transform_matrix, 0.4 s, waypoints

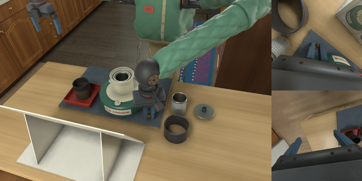R 653 -387 224, 0 0 -100, 0 100 0, 110. L 868 171 39, 0 0 -100, 46 -89 0, 13. Camera 1367 335 663, -67 -29 -68, -34 94 -6
right matrix: -1.000 0.000 -0.002 0.653 0.000 1.000 0.001 -0.387 0.002 0.001 -1.000 0.224; gripper: 0.110
left matrix: 0.889 0.458 0.002 0.868 0.458 -0.889 -0.002 0.171 0.001 0.003 -1.000 0.039; gripper: 0.013

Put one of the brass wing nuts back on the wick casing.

right matrix: -1.000 0.000 -0.001 0.653 0.000 1.000 0.000 -0.387 0.001 0.000 -1.000 0.224
left matrix: 0.683 0.730 0.004 0.868 0.730 -0.683 -0.002 0.134 0.001 0.004 -1.000 0.103; gripper: 0.000
